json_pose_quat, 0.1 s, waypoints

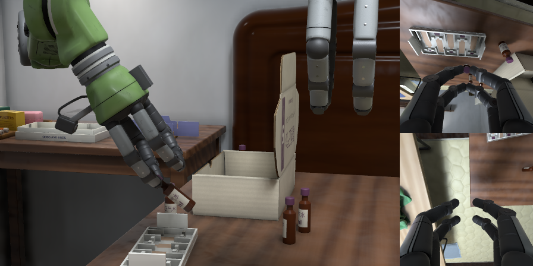R 632 -269 230, 0 0 -100, 0 100 0, 23, tips 18 -20 147, 18 19 146, -18 19 146, -18 -20 146. L 396 -60 106, 53 12 -84, -20 98 1, 7, tips 18 12 146, 18 -11 146, -18 -6 144, -18 5 144. Base. Camera 661 -846 286, -26 95 -16, 96 27 0
{"right": {"position": [0.632, -0.269, 0.230], "rotation": [0.001, 0.000, -1.000, -0.001], "gripper": 0.023, "thumb": [0.018, -0.020, 0.147], "index": [0.018, 0.019, 0.146], "middle": [-0.018, 0.019, 0.146], "ring": [-0.018, -0.020, 0.146]}, "left": {"position": [0.396, -0.060, 0.106], "rotation": [0.283, -0.098, 0.954, 0.032], "gripper": 0.007, "thumb": [0.018, 0.012, 0.146], "index": [0.018, -0.011, 0.146], "middle": [-0.018, -0.006, 0.144], "ring": [-0.018, 0.005, 0.144]}, "base": [0.000, 0.000, 0.000]}

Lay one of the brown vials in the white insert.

{"right": {"position": [0.632, -0.268, 0.230], "rotation": [0.000, 0.000, -1.000, 0.000], "gripper": 0.024, "index": [0.018, 0.020, 0.146], "middle": [-0.018, 0.020, 0.146]}, "left": {"position": [0.391, -0.074, 0.090], "rotation": [0.305, -0.069, 0.950, 0.023], "gripper": 0.000, "thumb": [0.018, -0.002, 0.140], "index": [0.018, 0.008, 0.137], "middle": [-0.018, 0.008, 0.137], "ring": [-0.018, -0.008, 0.137]}}
